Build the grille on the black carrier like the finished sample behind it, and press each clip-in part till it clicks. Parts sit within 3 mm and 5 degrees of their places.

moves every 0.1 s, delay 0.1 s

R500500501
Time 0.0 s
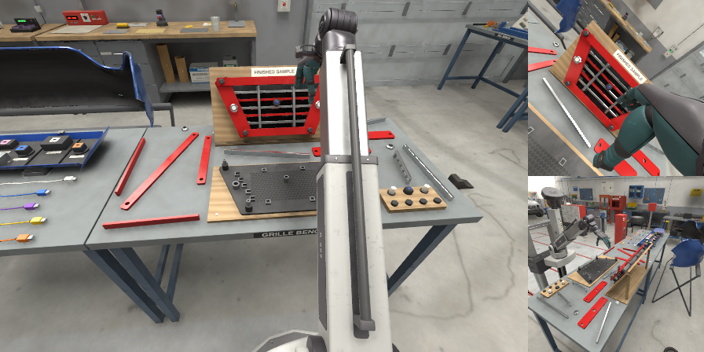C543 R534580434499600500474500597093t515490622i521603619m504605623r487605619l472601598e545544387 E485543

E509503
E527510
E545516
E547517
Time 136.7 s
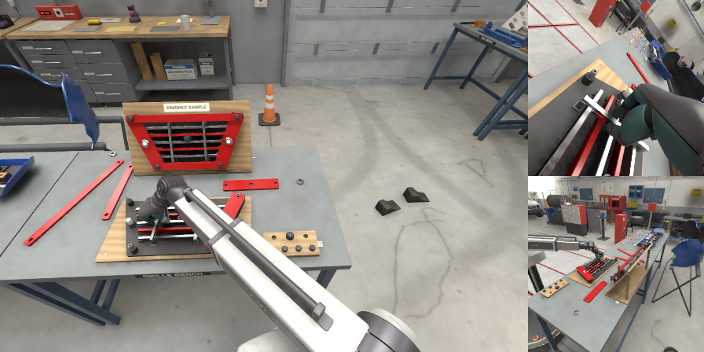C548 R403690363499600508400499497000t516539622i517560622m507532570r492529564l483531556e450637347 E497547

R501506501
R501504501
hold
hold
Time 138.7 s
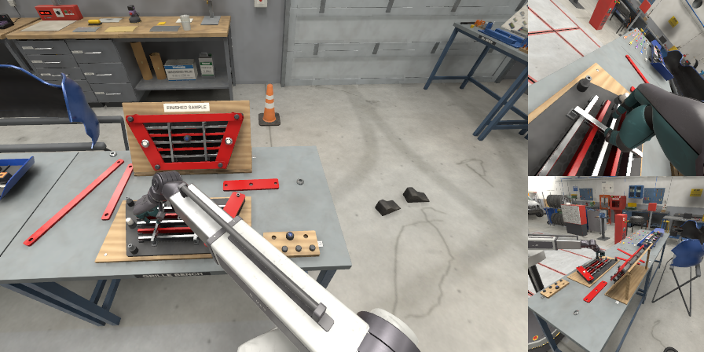C548 R400686363500600502400500497007t515529622i515567623m507536586r492532578l482532570e447634350 E497547

R497506500
R500506501
R501509501
R501511501
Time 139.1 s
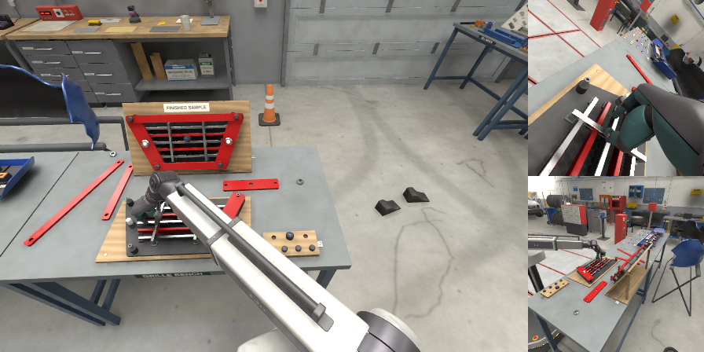C548 R398688363501600500400501497006t515530621i515567623m507536586r492532578l482532570e444635351 E497547

R501514501
R500514501t499498502
Rt499497502
Rt499496503
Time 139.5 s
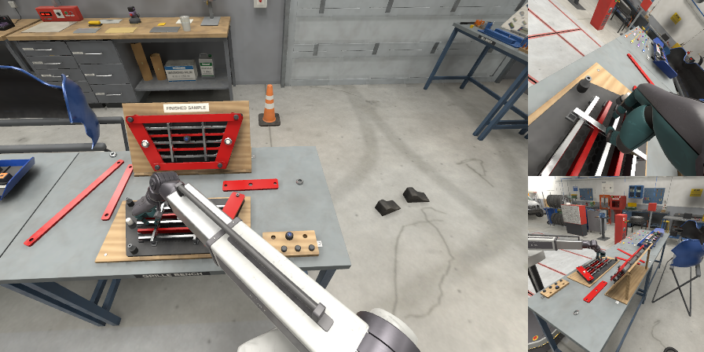C547 R398689364501600500400501497005t515531620i515567623m507536586r492532578l482532570e443636352 E497547

hold
Rt499495503
R501505501500500502500t499489503i500505500
R503491503500501502500t499484503i500508500
R515480511500508502500t499478503i500511500
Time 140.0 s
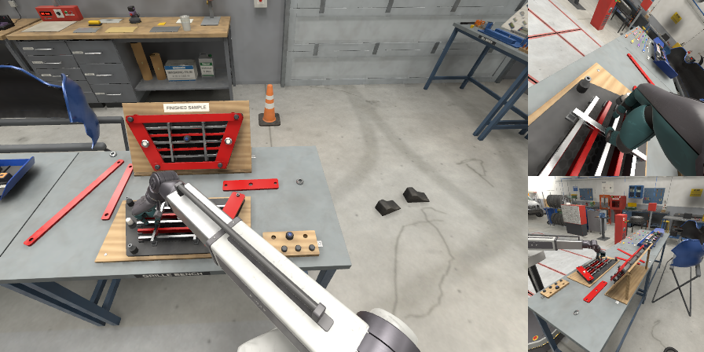C548 R398688364502600499400502497010t515528622i515569623m507536586r492532578l482532570e444635352 E497547

R535478523500517501500t500486500i500511500
R550485532500523501500i500511500
R555494536501526501500t500494499i500511500
R555499537501527500500t500495499i500508499
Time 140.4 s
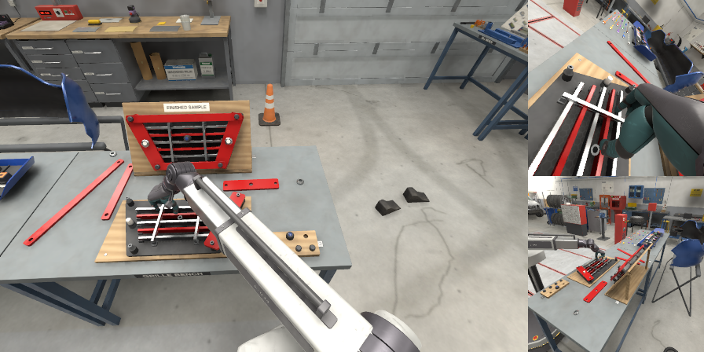C548 R414681374500600499403500524035t515510623i515583623m507536586r492532578l482532570e457629353 E497547

R555501537500528500500
R555501538500528500500
R556501538501527499500
R556501538501528499500
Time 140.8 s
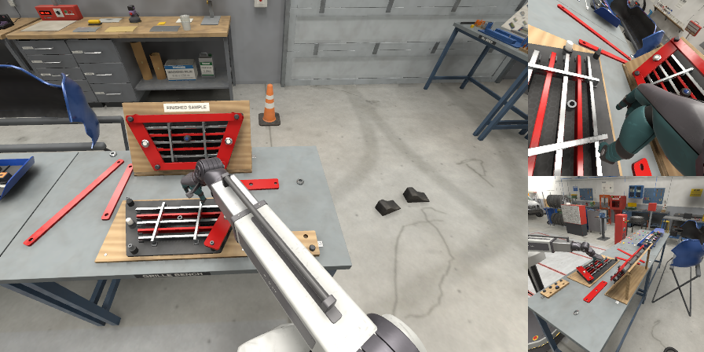C548 R438681390499600499421500561042t515506622i515589622m507536586r492532578l482532570e475629356 E497547

R556501538500528499500
R555501538500527499500
R555501538501527499500
R555502537501527499500
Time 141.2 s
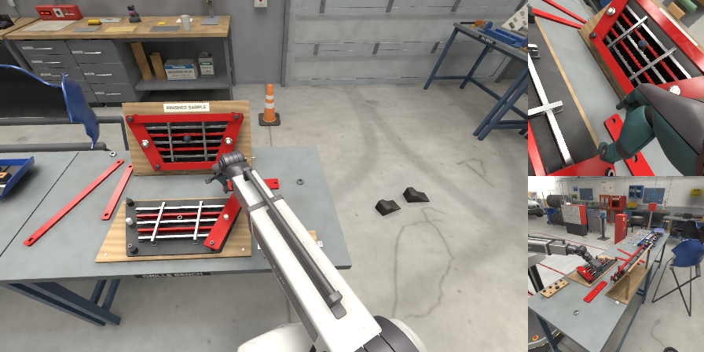C548 R462681406499600499452501588042t515506622i515589622m507536586r492532578l482532570e489629361 E497547

R554504537501527499500
R547512532501524499500
R534525524500517499500
R520530515500510499500
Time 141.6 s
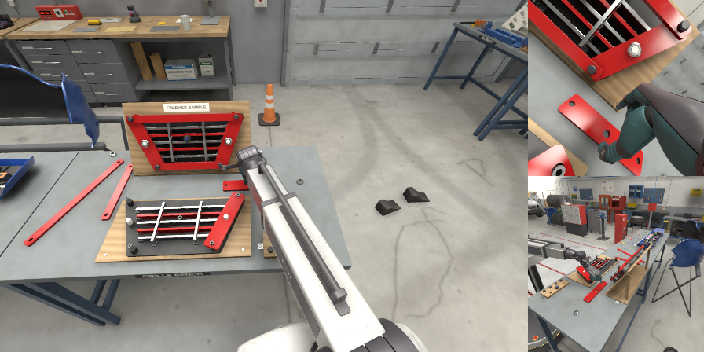C548 R483685420499600499487500599042t515506622i515589622m507536586r492532578l482532570e499632370 E497547

R509527507501505499500
R504519502
hold
R501502501
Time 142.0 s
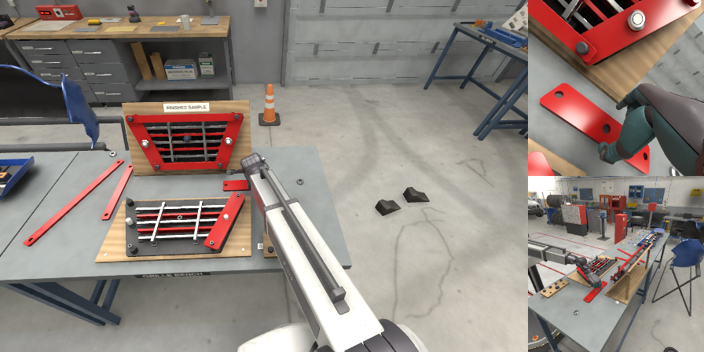C548 R486695423500600500494500600042t515506622i515589622m507536586r492532578l482532570e501641373 E497547

hold
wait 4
R503506499
R504513498t500501500i500498500
R504515498t500505500i500495501
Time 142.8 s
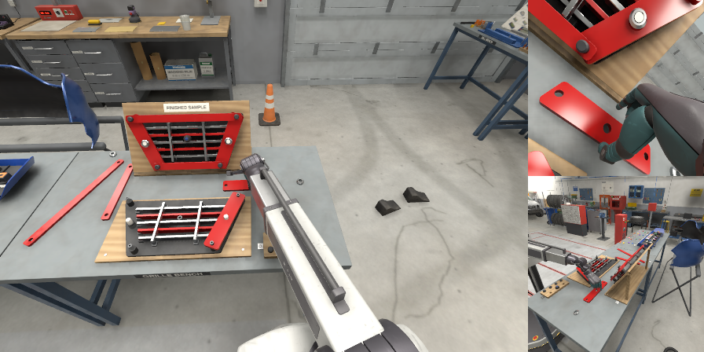C548 R487696423500600500494500600042t515506622i515589622m507536586r492532578l482532570e501642372 E497547

R502512499t500504500
R501507500i500494500
Rt500501500i500496500
Rt500502500i500494500
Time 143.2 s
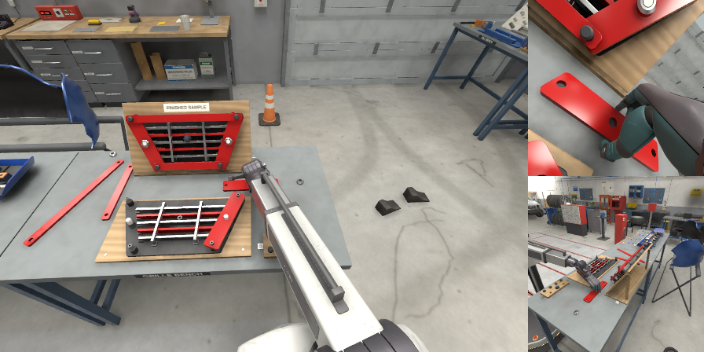C548 R487701422500600500494500600036t515509622i515584623m507536586r492532578l482532570e502646372 E497547

Ri500493500
Rt500504500i500496500
Rt500503500i500495500
R501501501t500508499i500491500m500499497r500499497l501500498
Rt500512498i501486499m500498496r500499496l501499496
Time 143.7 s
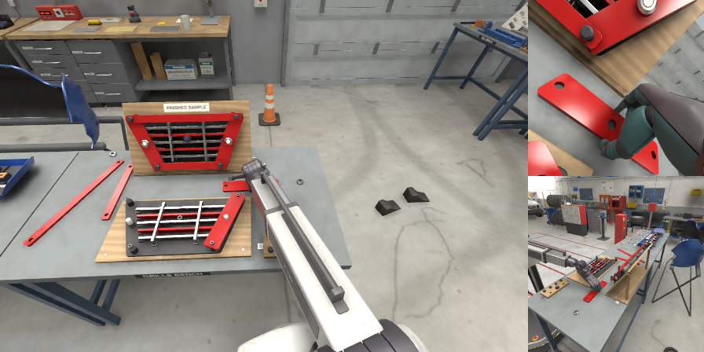C548 R487701422500600500494500600033t515510622i515580623m507536586r492532578l482532570e502646372 E497547

Rm500498496r500499496l502499496
Rt500511499m500498496r500499496l502499496
R501498501500500500500m500498496r500499496l501500496
R501485500m500499496r500499496l501499496
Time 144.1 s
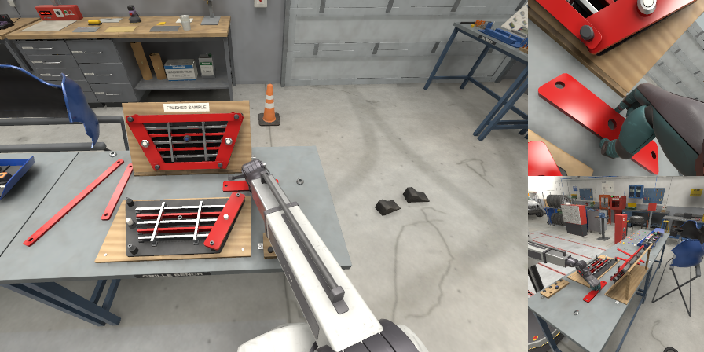C548 R487701422500600500494500600030t515511622i515579623m507534581r492530573l484531564e502646372 E497547

R502469496500502500500m500499496r500499496l501499496
R504459481500509500500m500499496r500499496
R506458465500516500500m500499496r500499496l500500498
R508468451500522500500m500499496r500499496
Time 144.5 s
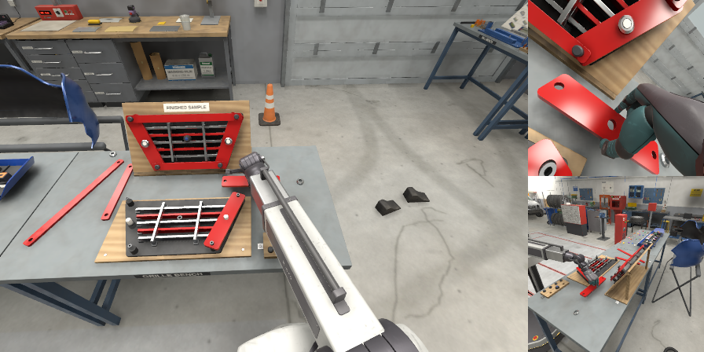C548 R488688416500600500503500600030t515511623i515579623m507532576r492529569l484530560e501637368 E497547

R509480444500526500500
R509487447500525500500m500500497r500500496l500501499
R508490454499522500500
R506493466499516500500
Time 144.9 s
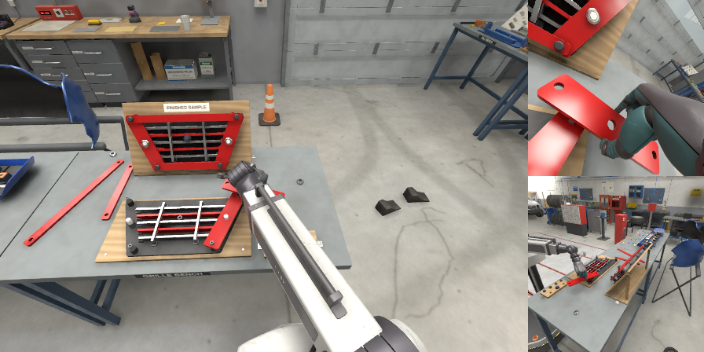C548 R492679394499600501538500592029t515511623i515579623m507532572r492528566l483530558e498628347 E497547

R504495476499511499500m500501498r499501497l501501500
R503498488499506499500
hold
R501500501
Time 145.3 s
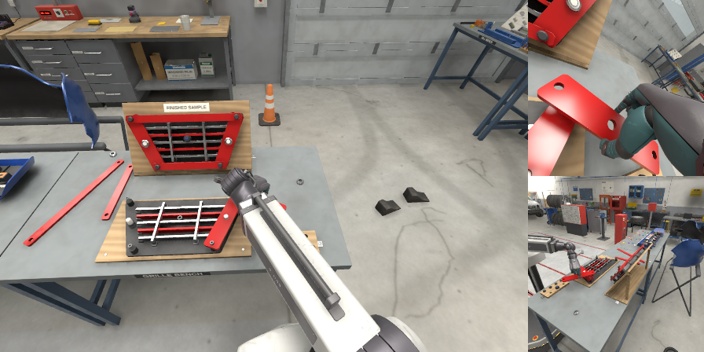C548 R493677385500600500551500586030t515511623i515579623m507532570r492529564l483531556e496626338 E497547

hold
hold
B500502500
B499506500
B499510500
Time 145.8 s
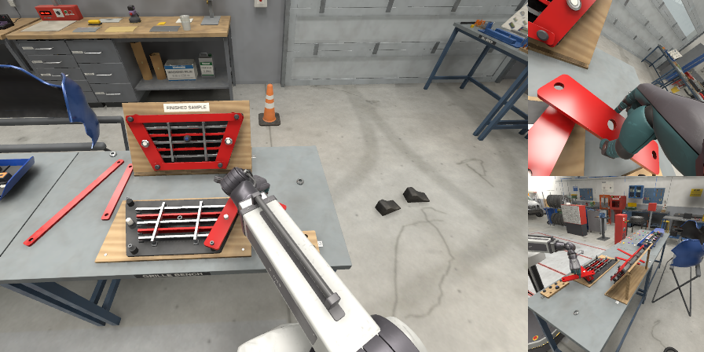C548 R493677385500600500551500586030t515511623i515579623m507532570r492529564l483531556e495626338 E497547

B499515500
B498519500
B497523500
B497527500
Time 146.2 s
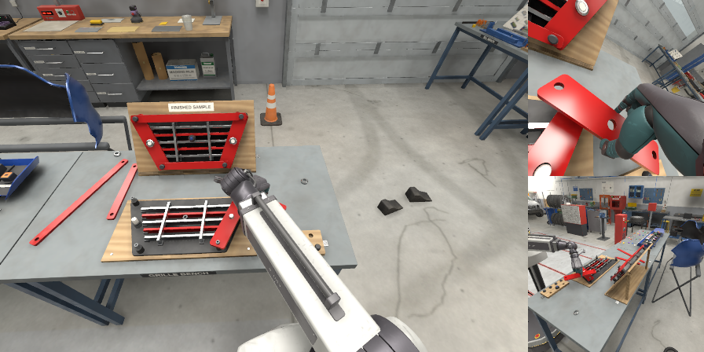C548 R493677384500600500551500586030t515511623i515579623m507532570r492529564l483531556e495626337 E497547

B497531500
B496534500
B496538500
B495541500
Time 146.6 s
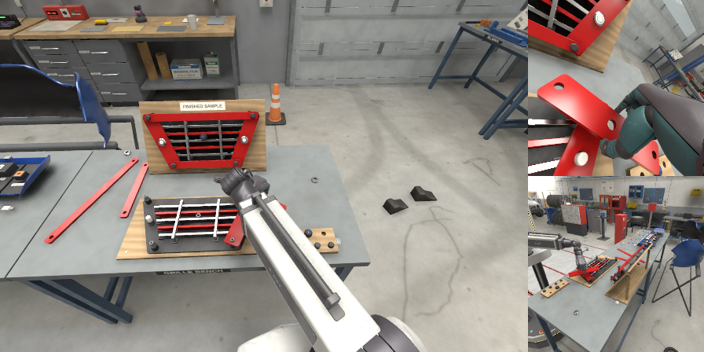C548 R493677384500600500551500586030t515511623i515579623m507532570r492529564l483531556e495626337 E497547

B495545500
B495548500
B495551500
B494553500
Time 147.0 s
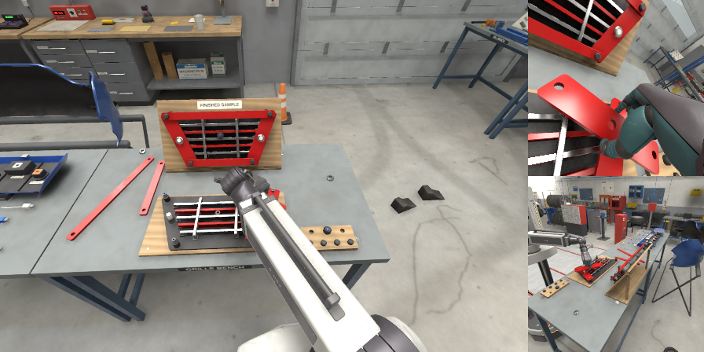C548 R493677385500600500551500586030t515511623i515579623m507532570r492529564l483531556e495626338 E497547

B494554500
B494557500
B494559500
B493559500
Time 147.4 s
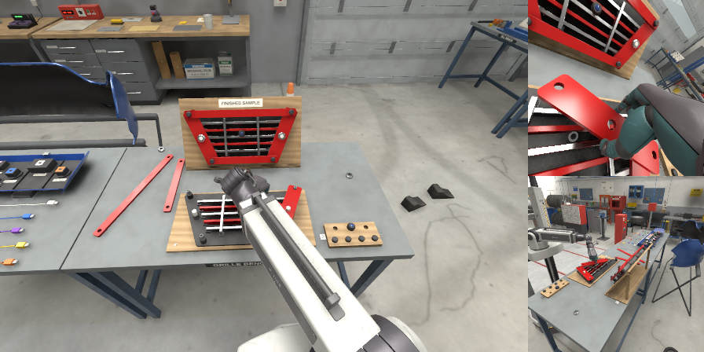C548 R493677385500600500551500586030t515511623i515579623m507532570r492529564l483531556e495626338 E497547

B493561499
B493561499
B493563500
B493563500
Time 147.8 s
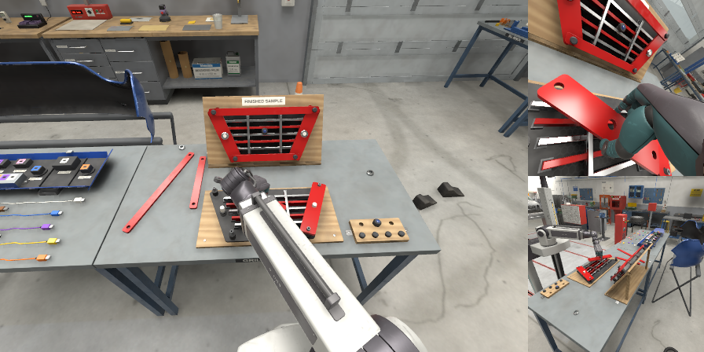C548 R493677385500600500551500586030t515511623i515579623m507532570r492529564l483531556e495626338 E497547

B494562500
B494562500
B493562500
B493561500
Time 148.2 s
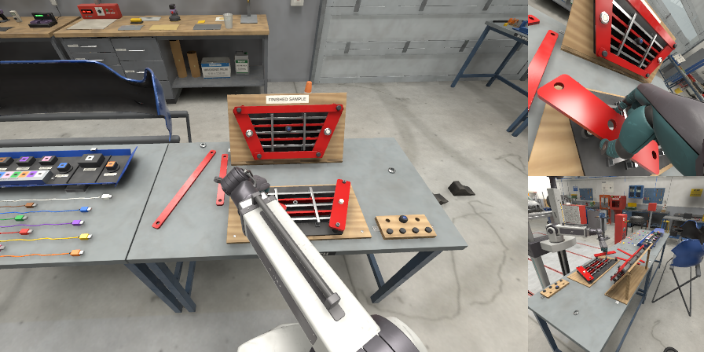C548 R493677385500600500551500586030t515511623i515579623m507532570r492529564l483531556e495626338 E497547

B493560500
B494558500
B494556500
B494553500
